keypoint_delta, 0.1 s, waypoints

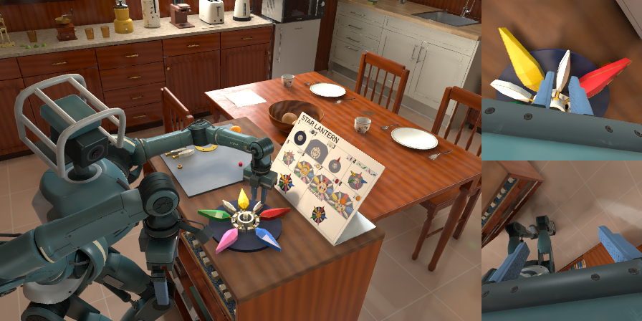R -133 632 530, 0 100 0, -1 0 -100, 110. L 85 854 1054, 0 100 0, 85 0 -53, 25. Base. Camera 911, 1 55 83, 100 -2 0

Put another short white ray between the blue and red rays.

R500500500 L463478540498501501499500501 B499500500
